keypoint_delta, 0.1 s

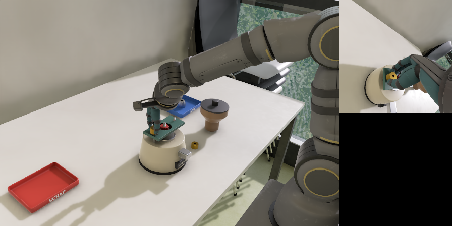R -12 460 712, 1 100 0, -25 0 97, 15, tips 11 25 104, 20 53 106, 6 53 105. Base. Camera 1334, 3 50 87, 100 -6 0

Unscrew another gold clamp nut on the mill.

R499500499505500517496500481t503518494i498488496m500491496 B500500500
